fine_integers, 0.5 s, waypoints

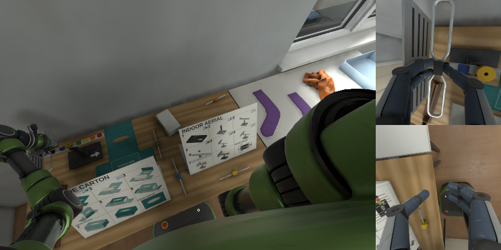R 141 -531 835, 12 0 -99, -99 0 -12, 36, tips 0 -27 145, 12 26 147, -12 26 146. L 625 487 950, 26 31 -91, 2 -95 -32, 14, tips 0 16 145, 12 -16 146, -12 -16 146. Base. Camera 95 -23 1708, 47 -18 -87, -36 -93 0
14106,-53144,83546,-21577,21573,-1281,3570,0,-2673,14543,1152,2593,14695,-1152,2621,14650,62515,48719,95001,-27947,252,-3708,1446,0,1601,14525,1152,-1554,14554,-1151,-1556,14566,0,0,0

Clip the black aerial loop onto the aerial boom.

14113,-53168,83526,-21574,21572,-1268,3566,0,-2747,14541,1152,2547,14699,-1151,2694,14659,62498,48427,94770,-27952,242,-3684,0,0,796,14184,1152,-1004,14395,-1152,-1029,14390,-6,4,2
